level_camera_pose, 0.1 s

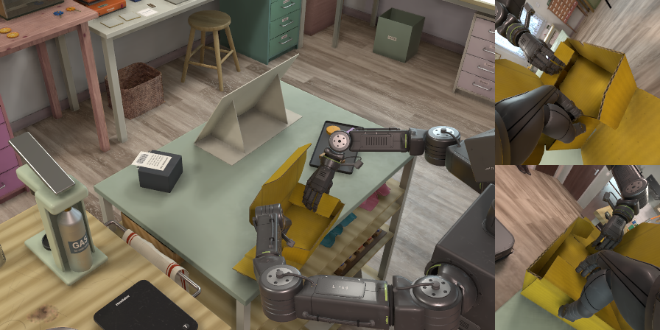R 239 1163 1273, -4 100 2, -59 0 -80, 60, tips 13 4 105, 17 76 105, 3 77 104, -11 76 102, -24 78 91. L 101 1181 1129, -19 98 10, -57 -3 -82, 0, tips 10 -31 103, 18 -42 105, 3 -42 107, -10 -39 101, -23 -42 91. Base. Camera 2027, 1 62 78, 100 -1 0
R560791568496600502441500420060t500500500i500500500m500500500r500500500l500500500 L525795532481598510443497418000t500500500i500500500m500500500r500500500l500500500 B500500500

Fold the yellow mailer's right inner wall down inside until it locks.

R559792569497600502439500421044t498502500i501497501m502490503 L525796533481598510443497418000t501470484i497522488m500502499r500502499
